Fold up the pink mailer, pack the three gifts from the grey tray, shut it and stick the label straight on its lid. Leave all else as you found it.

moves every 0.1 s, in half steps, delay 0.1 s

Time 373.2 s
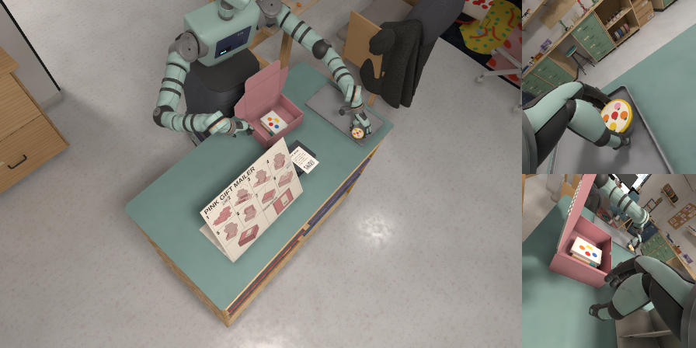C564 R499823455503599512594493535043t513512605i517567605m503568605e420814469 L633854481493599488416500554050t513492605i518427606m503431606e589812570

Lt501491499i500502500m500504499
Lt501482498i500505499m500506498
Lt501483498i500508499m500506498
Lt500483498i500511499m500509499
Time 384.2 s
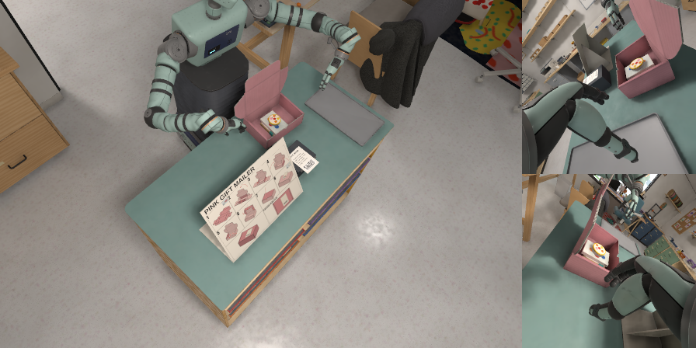C564 R489822457502599512591493540043t513512605i517567605m503568605e409814466 L589819528486599495543511590081t513511603i518411604m503410605e585809612

B493490506
hold
hold
hold
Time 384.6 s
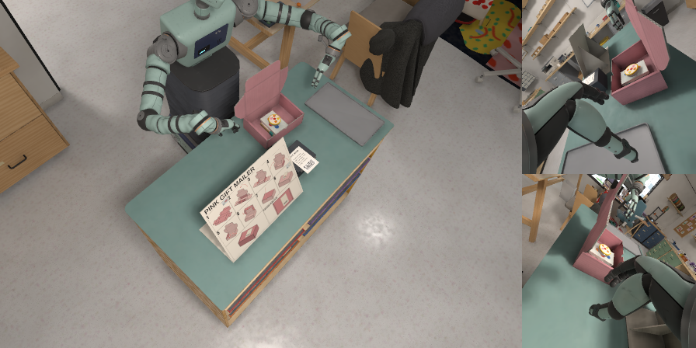C564 R486823457502599512590493542043t513512605i517567605m503568605e406814464 L584820530486599495541511591081t513511603i518411604m503410605e577810614

hold
hold
hold
hold
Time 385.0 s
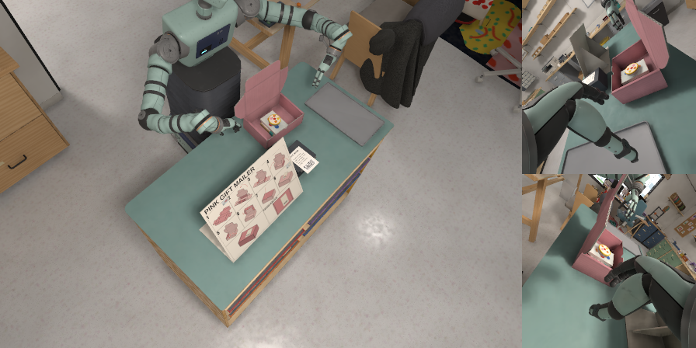C564 R486822457502599512590493542043t513512605i517567605m503568605e406814464 L583819531486599495541511591081t513511603i518411604m503410605e577810614

hold
hold
R498480506505508497500t500502500i500498500m500498500 L485500518501506496500
R499462508512516496500t500505500i500497500 L472506535504512495500
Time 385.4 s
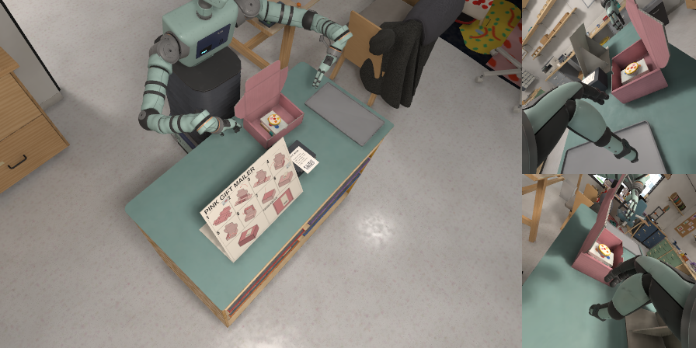C564 R486823457502599512590493542043t513512605i517567605m503568605e406814464 L584820531486599495541511591081t513511603i518411604m503410605e577810614

R501450511516522495500t500501500i500498500 L462510544503516492500
R502444513521526494500 L458512549501518490500
R504442514521526494500 L456512549501518490500
R502440513522528492500 L454512548501518490500
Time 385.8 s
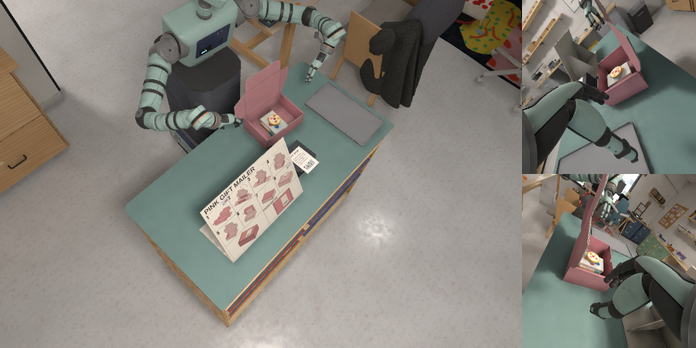C564 R487813459508597523595486526039t513514605i517565605m503566605e403811464 L577823540492600498551506586081t513511603i518411604m503410605e577811623

R502440513523528493500 L453510546497514489500
R502440513523528493500 L453510541496512488500
R503442516522528492500 L451510534494512487500e489518532
R504442518521526494500 L448512529494512487500
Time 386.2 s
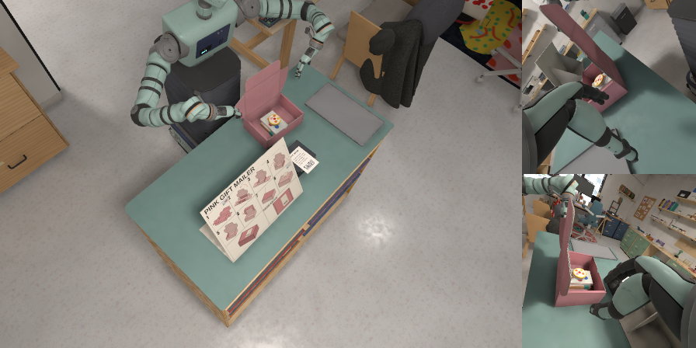C564 R488800462518591537598479502039t513513605i517565605m503566605e400806464 L567826549501600496560502580081t513511603i518411604m503410605e575811633

R504442518521528494500e494486500 L447514525494512487500
R508446522522528492500e494488500 L446514518491510489500
R516452535522528492500 L446514497492510491500
R525456551522528492500 L448516474492510491500
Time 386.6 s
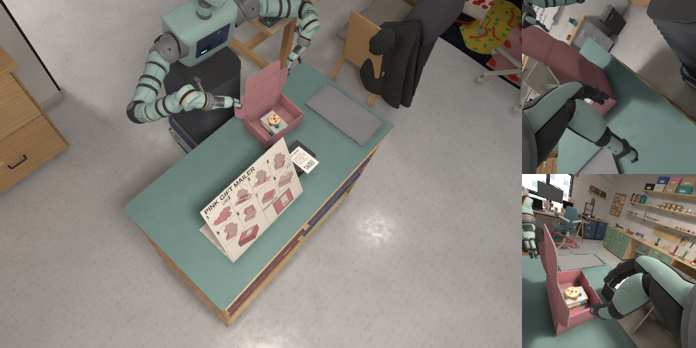C564 R490788467531583546595477478040t513513605i517565605m503566605e397802464 L556829554511599490567500574081t513511603i518411604m503410605e572816639

R533462559522526492500 L445518456492510493500
R539466568522526492500 L443518449492510493500e501538433
R544470578521526494500 L443522443490512492500e496544425
R547474585521526494500 L442526439490512492500e491544421
